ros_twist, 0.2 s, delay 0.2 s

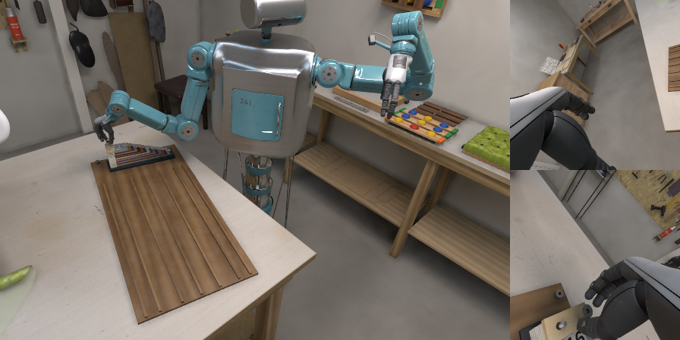R 214 -609 135, -1 0 -100, -31 -95 0, 26, tips 14 26 125, 24 67 125, 7 67 125. L 315 411 510, 0 0 -100, -100 0 0, 96, tips 15 12 123, 21 -106 124, 4 -106 125. Base. Camera 1312 241 937, -79 -15 -59, -23 97 5

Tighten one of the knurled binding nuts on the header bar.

right_twist: {linear: {x: 0.002, y: -0.003, z: -0.002}, angular: {x: -0.02, y: 0.00, z: 1.56}}
right_gripper: {position: 0.026}
right_thumb: {thumb_x: 0.000, thumb_y: 0.000, thumb_z: 0.000}
right_index: {index_x: 0.000, index_y: 0.000, index_z: 0.000}
right_middle: {middle_x: 0.000, middle_y: 0.000, middle_z: 0.000}
left_twist: {linear: {x: 0.000, y: 0.000, z: 0.000}, angular: {x: 0.00, y: 0.00, z: 0.00}}
left_gripper: {position: 0.096}
left_thumb: {thumb_x: 0.000, thumb_y: 0.000, thumb_z: 0.000}
left_index: {index_x: 0.000, index_y: 0.000, index_z: 0.000}
left_middle: {middle_x: 0.000, middle_y: 0.000, middle_z: 0.000}
cmd_vel: {linear: {x: 0.000, y: 0.000}, angular: {z: 0.00}}
